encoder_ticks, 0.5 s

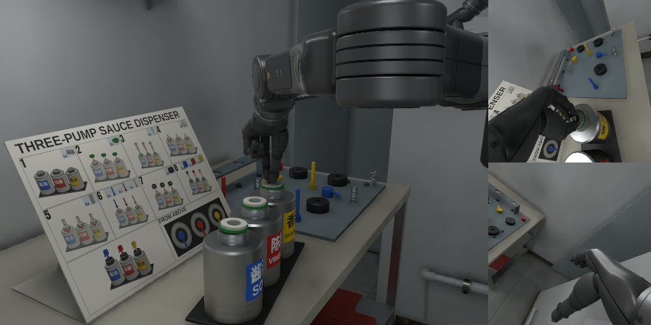R joints -55 145 54 47 138 -65 -31, 629 -316 370, 0 0 -100, 83 56 0, 96, tips 15 -12 123, 21 106 124, 4 106 125, -13 107 122, -28 104 102. L joints 79 121 -85 131 95 -45 -7, 263 441 166, 1 0 -100, -97 26 -1, 6, tips 15 -35 125, 24 -58 125, 6 -55 125, -10 -41 61, -21 -40 55. Torso joints 328. Base. Camera -482 796 421, 89 -36 -27, -37 -93 0
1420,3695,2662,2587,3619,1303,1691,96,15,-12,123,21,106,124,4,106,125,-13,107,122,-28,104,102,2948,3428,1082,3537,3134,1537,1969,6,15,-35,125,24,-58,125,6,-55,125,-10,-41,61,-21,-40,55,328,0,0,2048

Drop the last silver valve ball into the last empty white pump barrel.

1420,3695,2662,2587,3619,1303,1691,96,15,-12,123,21,106,124,4,106,125,-13,107,122,-28,104,102,2948,3427,1082,3537,3134,1537,1969,9,15,-34,125,24,-59,126,6,-57,126,-10,-42,60,-21,-39,56,328,0,0,2048
